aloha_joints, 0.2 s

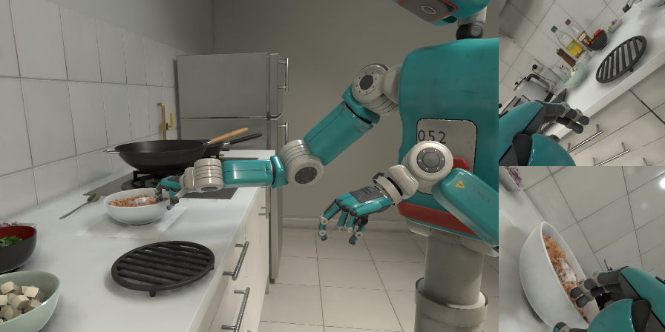R joints 21 37 9 64 -31 -56 65, 342 -508 62, 9 -51 -85, 32 -80 51, 22, tips 10 15 82, 15 47 83, 4 46 83, -7 27 43, -14 25 39. L joints 13 11 -58 133 -11 -80 38, 249 -67 95, 21 -24 -95, -86 41 -30, 40, tips 10 -6 82, 15 -56 83, 4 -56 83, -7 -26 43, -14 -26 39. Torso joints 458. Camera 655 258 307, -58 -79 -20, -80 60 -2
[0.228, 0.191, -1.019, 2.319, -0.196, -1.401, 0.655, 0.64, 0.010, -0.006, 0.082, 0.015, -0.056, 0.083, 0.004, -0.056, 0.083, -0.007, -0.026, 0.043, -0.014, -0.026, 0.039, 0.374, 0.646, 0.155, 1.125, -0.534, -0.979, 1.142, 0.35, 0.010, 0.015, 0.082, 0.015, 0.047, 0.083, 0.004, 0.046, 0.083, -0.007, 0.027, 0.043, -0.014, 0.025, 0.039, 0.458]

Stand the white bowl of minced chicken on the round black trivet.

[0.227, 0.191, -1.019, 2.320, -0.197, -1.401, 0.655, 0.64, 0.010, -0.006, 0.082, 0.015, -0.056, 0.082, 0.004, -0.056, 0.083, -0.007, -0.026, 0.044, -0.014, -0.026, 0.039, 0.397, 0.642, 0.143, 1.065, -0.557, -0.942, 1.171, 0.23, 0.010, 0.019, 0.082, 0.015, 0.043, 0.083, 0.004, 0.040, 0.083, -0.007, 0.027, 0.043, -0.014, 0.025, 0.039, 0.458]
